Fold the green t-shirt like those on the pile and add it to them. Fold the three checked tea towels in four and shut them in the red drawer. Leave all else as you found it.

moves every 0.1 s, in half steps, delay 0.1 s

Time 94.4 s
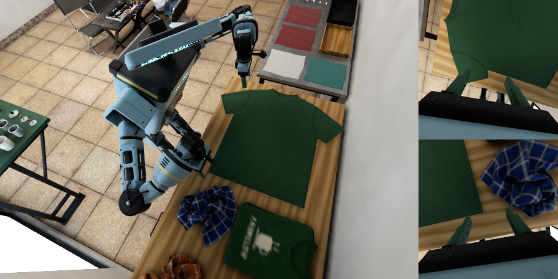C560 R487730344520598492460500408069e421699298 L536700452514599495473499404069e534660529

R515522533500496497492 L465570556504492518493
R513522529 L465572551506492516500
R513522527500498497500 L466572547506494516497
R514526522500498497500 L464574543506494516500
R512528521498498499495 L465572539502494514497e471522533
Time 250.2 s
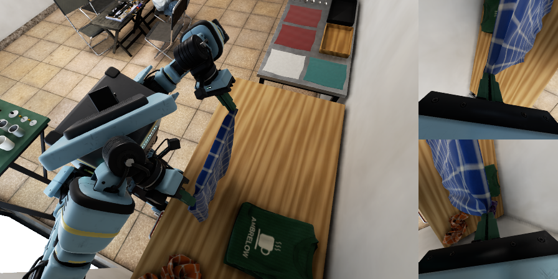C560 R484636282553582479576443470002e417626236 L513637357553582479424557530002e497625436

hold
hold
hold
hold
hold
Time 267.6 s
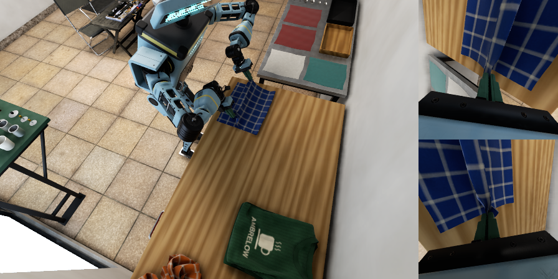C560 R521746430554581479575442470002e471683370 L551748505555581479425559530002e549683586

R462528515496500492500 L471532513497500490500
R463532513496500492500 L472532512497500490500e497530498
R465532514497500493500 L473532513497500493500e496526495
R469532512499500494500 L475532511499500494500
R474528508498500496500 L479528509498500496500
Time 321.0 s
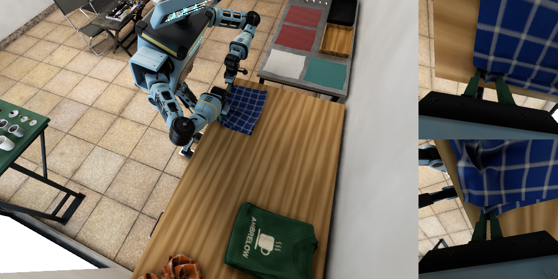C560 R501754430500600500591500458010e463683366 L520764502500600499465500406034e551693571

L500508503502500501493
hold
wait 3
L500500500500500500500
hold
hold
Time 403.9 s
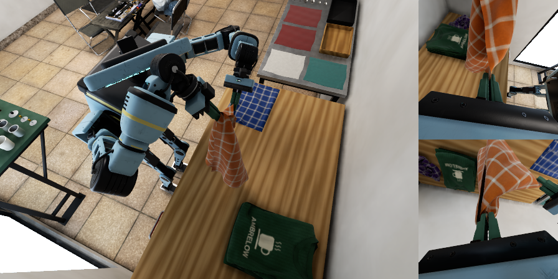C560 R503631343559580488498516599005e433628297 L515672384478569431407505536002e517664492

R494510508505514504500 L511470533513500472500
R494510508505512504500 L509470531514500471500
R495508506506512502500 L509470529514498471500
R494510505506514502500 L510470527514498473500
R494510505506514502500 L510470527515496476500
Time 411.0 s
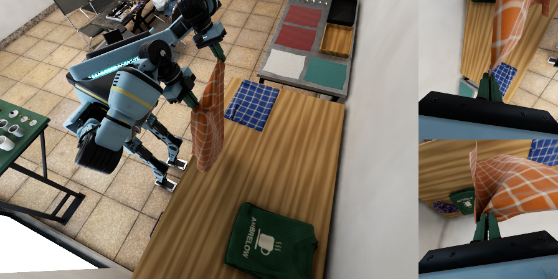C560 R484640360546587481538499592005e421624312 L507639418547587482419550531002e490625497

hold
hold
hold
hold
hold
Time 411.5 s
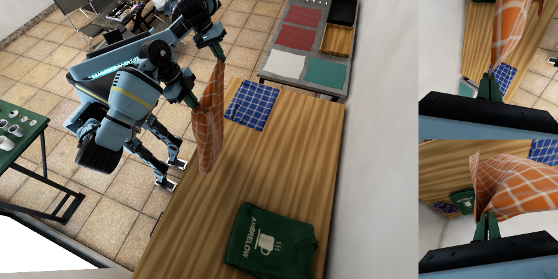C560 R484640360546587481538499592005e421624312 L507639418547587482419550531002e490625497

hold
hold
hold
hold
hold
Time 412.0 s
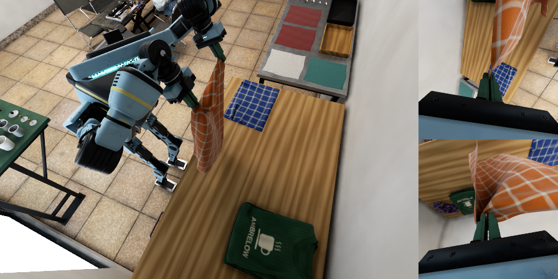C560 R484640360546587481538499592005e421624312 L507639418547587482419550531002e490625497

hold
hold
hold
hold
hold
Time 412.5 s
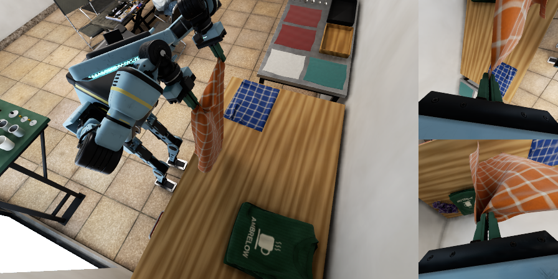C560 R484640360546587481538499592005e421624312 L507639418547587482419550531002e490625497

hold
hold
hold
hold
hold
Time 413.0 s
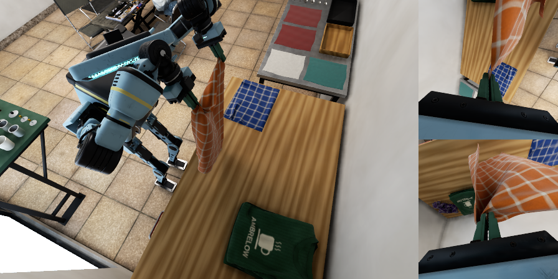C560 R484640360546587481538499592005e421624312 L507639418547587482419550531002e490625497

hold
hold
hold
hold
hold
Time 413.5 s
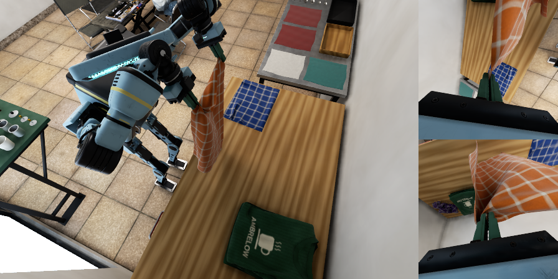C560 R484640360546587481538499592005e421624312 L507639418547587482419550531002e490625497

hold
hold
R488512499502500504500 L487502501502500504500
R477526498503500507500 L472502502503500510500
R468534497503500510500 L460504504505500514500
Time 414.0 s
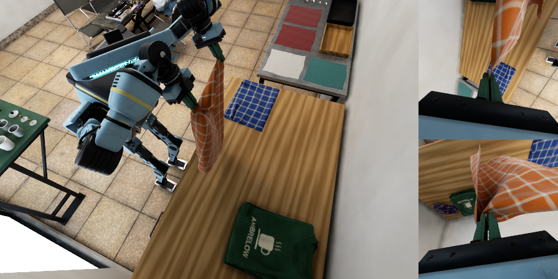C560 R482642360545588482538499592005e420625311 L505640418545588483418548532002e490625497

R462536497505498514500 L455506504507502515500
R457540501506498516500 L451510507507502515500
R452542505506498516500 L449514510506500516500
R444538509506500516500 L443522513507500517500
R439538513507500517500e486506485 L439530516507500517500e499500504
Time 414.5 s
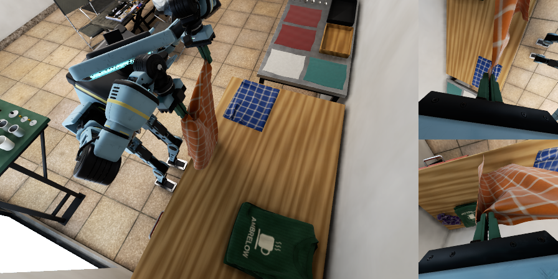C560 R471652360534593487536500593005e418630306 L492642420532594487413534534002e490624495

R438538514506500519500 L444536516507500517500e500502507
R439538516506500519500 L451540517507500517500e504508508
R449544515507500517500 L459546515506500516500
R461548514506500516500 L465546514505500514500
R466552513504500515500 L472548512505500514500
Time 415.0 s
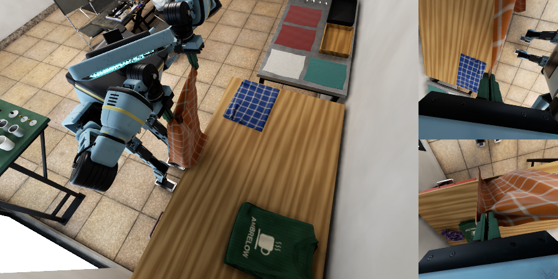C560 R455663365519598493536500593005e416633302 L478653424518598493409519536002e491625496

R471554513503502512500 L476550512505500514500
R476552512505502511500 L481550513505500511500
R482550512505500511500e505518494 L485548511503500510500
R486546509503500510500 L489542509504500508500
R491538506503500507500 L494534508503500507500e504514508
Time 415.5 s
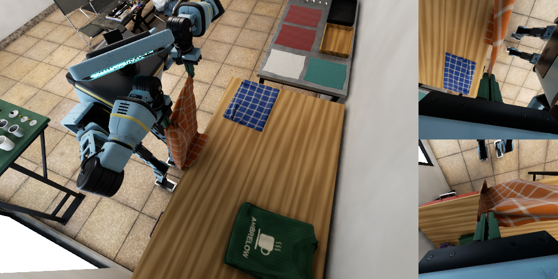C560 R448678368507600497537500593005e418638300 L472667428507600497407508537002e494632498

R495522504 L498520503
R499508502 L499506502
R500500500
hold
hold
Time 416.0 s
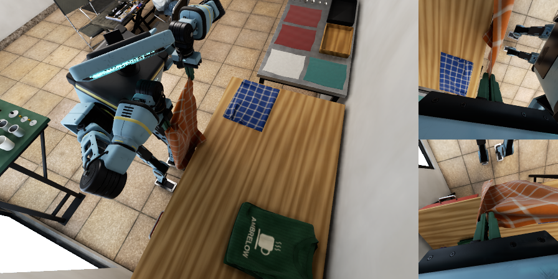C560 R448682369505600498537500593005e419641299 L471671428505600498407506537002e495634499

hold
hold
hold
hold
hold
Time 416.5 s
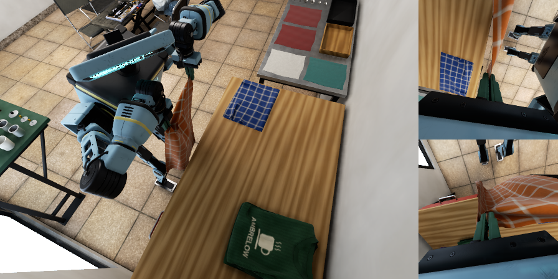C560 R448682369505600498537500593005e419641299 L471671428505600498407506537002e495634499

hold
hold
hold
hold
hold
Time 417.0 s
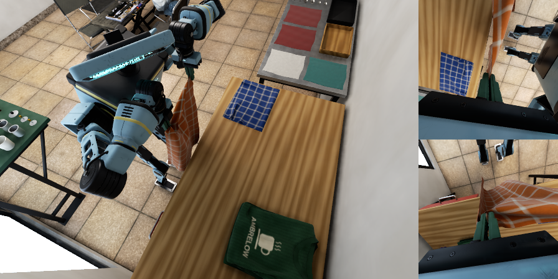C560 R448682369505600498537500593005e419641299 L471671428505600498407506537002e495634499

hold
hold
hold
hold
hold
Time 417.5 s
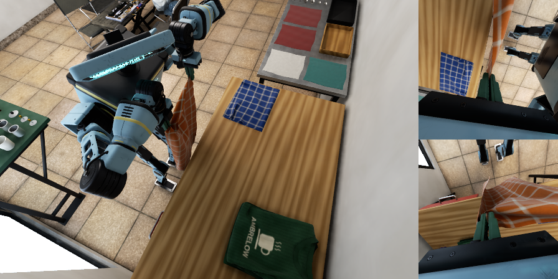C560 R448682369505600498537500593005e419641299 L471671428505600498407506537002e495634499

hold
hold
hold
hold
hold
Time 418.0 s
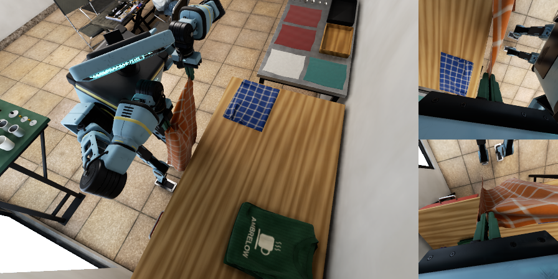C560 R448682369505600498537500593005e419641299 L471671428505600498407506537002e495634499

hold
hold
hold
hold
hold
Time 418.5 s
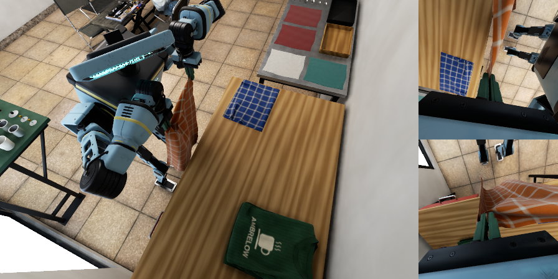C560 R448682369505600498537500593005e419641299 L471671428505600498407506537002e495634499

hold
R502516501 L500518503
R502534504 L504536505
R502544504 L507546507
R504548505 L507550507
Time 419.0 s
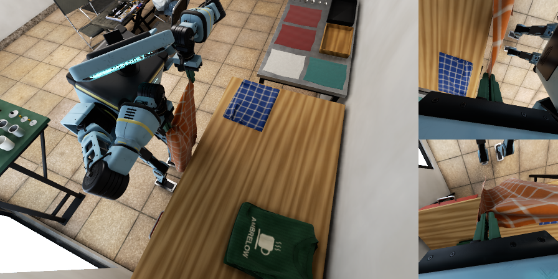C560 R448687370505600498537500593005e420643299 L471676429505600498407506537002e496636500

R505552506e511520498 L510554507
R508554506e513522499 L513558507
R509556504e516530499 L515558503
R513560502e516530499 L519560501
R516560502 L523560499e507530507
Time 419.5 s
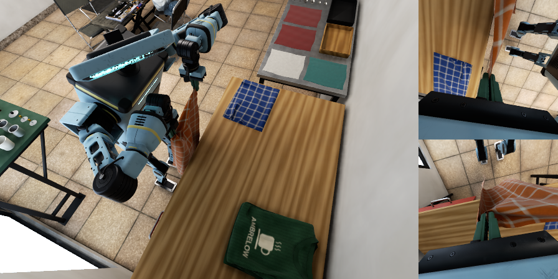C560 R450702371505600498537500593005e424650299 L475692430505600498407506537002e499645503

R516560502 L530560497
R523560499500500500500 L542556493
R532566496 L553558491
R541564495 L561552490
R549558493 L564544490
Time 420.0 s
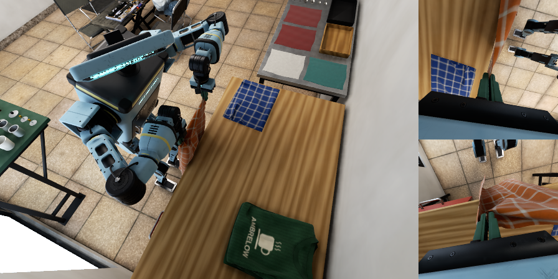C560 R457719371505600498537500593005e428660300 L485708429505600498407505537002e501655504

R552544493 L564530490e502514501
R553532491 L564520487500498497500
R555520488500500497500 L563516484
R555512485 L560516482500500497500
R556504484498500496500 L561508480498500496500
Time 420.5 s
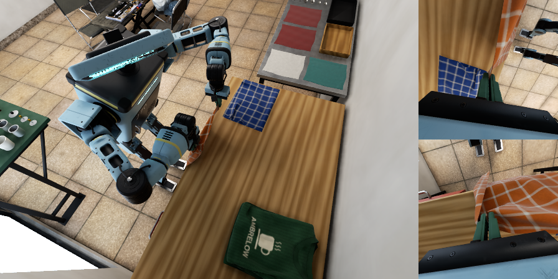C560 R471729369505600498537500593005e432667302 L503716425506600498407506537002e502660503

R554504483 L558506478
R551502480 L555504478
R548502481500500497500e509496509 L552504479498500499500
R544500483 L546502481498500496500
R538498485 L538500485
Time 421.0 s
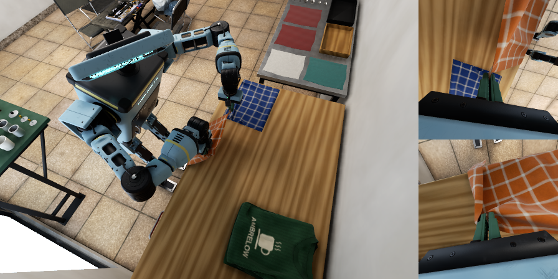C560 R485729364507600497537500593005e434667305 L518718419507600497407508536002e504663498

R520500492498500499500 L521500491
hold
R501500498
hold
hold
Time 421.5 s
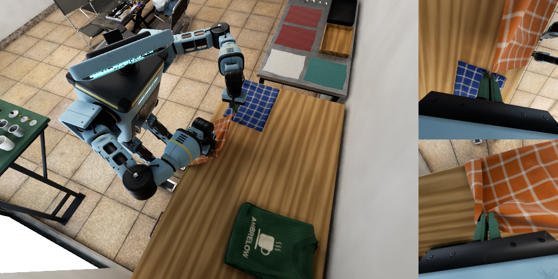C560 R489729362508600497536500593005e435667306 L522718418509600497407509537002e504663495

hold
hold
hold
hold
hold
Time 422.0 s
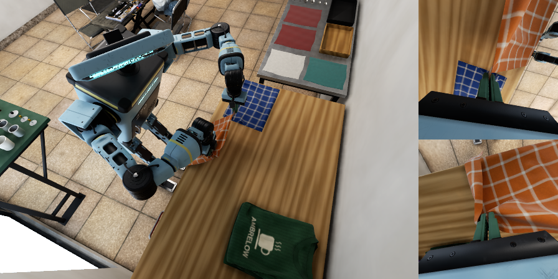C560 R489729362508600497537500593005e435667306 L522718418509600497407509537002e504663495

hold
hold
hold
hold
hold
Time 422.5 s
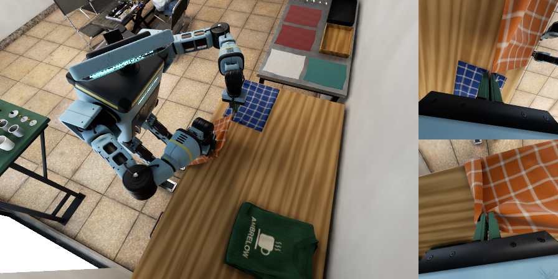C560 R489729362508600497537500593005e435667306 L522718418509600497407509537002e504663495

hold
hold
hold
hold
hold
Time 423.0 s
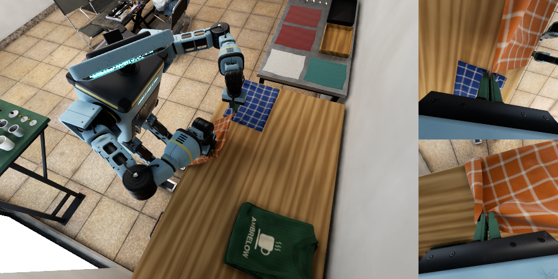C560 R489729362508600497537500593005e435667306 L522718418509600497407509537002e504663495

hold
hold
hold
hold
hold
